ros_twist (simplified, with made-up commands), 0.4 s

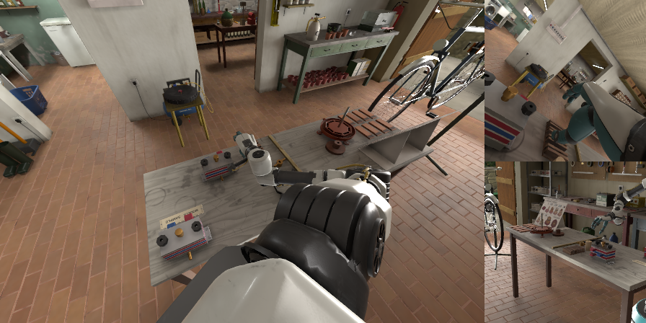R 407 -492 185, 44 -36 -82, 75 -35 56, 70, tips 15 4 124, 24 89 126, 6 89 125, -10 41 66, -22 39 60. Base. Head -50 49. Camera 41 -66 729, 42 -50 -75, -77 -64 0

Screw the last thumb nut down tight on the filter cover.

twist: {linear: {x: 0.003, y: 0.000, z: -0.002}, angular: {x: 0.00, y: 0.00, z: 0.00}}
gripper: {position: 0.070}
thumb: {thumb_x: 0.000, thumb_y: 0.000, thumb_z: 0.000}
index: {index_x: 0.000, index_y: 0.000, index_z: 0.000}
middle: {middle_x: 0.000, middle_y: 0.000, middle_z: 0.000}
ring: {ring_x: 0.000, ring_y: 0.000, ring_z: 0.000}
little: {little_x: 0.000, little_y: 0.000, little_z: 0.000}
cmd_vel: {linear: {x: 0.000, y: 0.000}, angular: {z: 0.000}}
head: {pan: 0.00, tilt: 0.00}
